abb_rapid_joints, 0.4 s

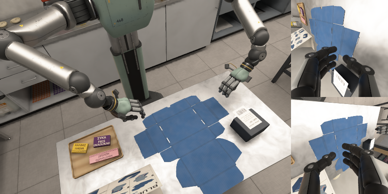R joints 109 54 -124 106 -37 22 62, 548 -173 197, 9 56 -82, 6 82 56, 16, tips 0 -19 144, 23 15 146, 0 15 146, -23 15 146. L joints 76 59 -101 72 -43 41 29, 595 311 98, 14 -71 -69, -5 69 -72, 15, tips 0 17 144, 23 -15 145, 0 -15 145, -23 -15 146. Torso joints 833. Base. Camera 962 -247 867, -58 18 -80, 43 90 -11
T_ROB_R: MoveAbsJ [108.9,54.1,-124.3,105.8,-37.4,21.5,61.8], vmax, fine, tool0;
T_ROB_R: g_MoveTo 16.4;
T_ROB_R: Set_thumb [0.0,-18.6,143.6];
T_ROB_R: Set_index [23.0,15.4,146.0];
T_ROB_R: Set_middle [0.0,15.4,146.0];
T_ROB_R: Set_ring [-23.0,15.4,146.0];
T_ROB_L: MoveAbsJ [76.5,58.6,-100.6,72.0,-42.9,40.7,29.2], vmax, fine, tool0;
T_ROB_L: g_MoveTo 15.2;
T_ROB_L: Set_thumb [0.0,17.5,143.6];
T_ROB_L: Set_index [23.0,-15.5,145.5];
T_ROB_L: Set_middle [0.0,-15.4,145.5];
T_ROB_L: Set_ring [-23.0,-15.0,145.5];
Set_torso [833.2];
Set_base [0.0,0.0,0.0];

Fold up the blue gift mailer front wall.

T_ROB_R: MoveAbsJ [98.1,56.8,-122.1,95.8,-31.3,26.6,52.3], vmax, fine, tool0;
T_ROB_R: g_MoveTo 19.8;
T_ROB_R: Set_thumb [0.0,-19.7,144.4];
T_ROB_R: Set_index [23.0,18.1,146.9];
T_ROB_R: Set_middle [0.0,18.1,146.9];
T_ROB_R: Set_ring [-23.0,18.1,146.9];
T_ROB_L: MoveAbsJ [75.6,56.9,-102.6,69.6,-40.1,41.6,29.4], vmax, fine, tool0;
T_ROB_L: g_MoveTo 19.7;
T_ROB_L: Set_thumb [0.0,19.5,144.6];
T_ROB_L: Set_index [23.0,-18.3,146.6];
T_ROB_L: Set_middle [0.0,-18.3,146.6];
T_ROB_L: Set_ring [-23.0,-17.9,146.5];
Set_torso [834.4];
Set_base [-0.1,0.0,0.0];
